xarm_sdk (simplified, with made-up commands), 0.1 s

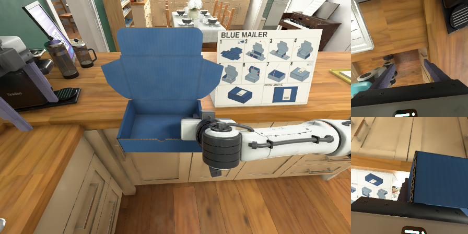R 506 -79 68, 83 0 -56, 1 100 0, 9. L 440 367 162, 0 0 -100, 100 0 0, 100. Base. Head 0 45. Camera 151 0 427, 71 0 -71, 0 -100 0
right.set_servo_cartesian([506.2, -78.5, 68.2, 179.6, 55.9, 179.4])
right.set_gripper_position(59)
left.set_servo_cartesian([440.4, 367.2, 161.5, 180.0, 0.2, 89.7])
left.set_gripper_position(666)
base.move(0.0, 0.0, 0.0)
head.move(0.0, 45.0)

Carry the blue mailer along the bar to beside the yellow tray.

right.set_servo_cartesian([506.2, -79.1, 68.1, 179.3, 55.9, 179.1])
right.set_gripper_position(0)
left.set_servo_cartesian([441.3, 366.4, 161.5, 179.9, 0.2, 89.8])
base.move(3.9, 0.0, -3.7)
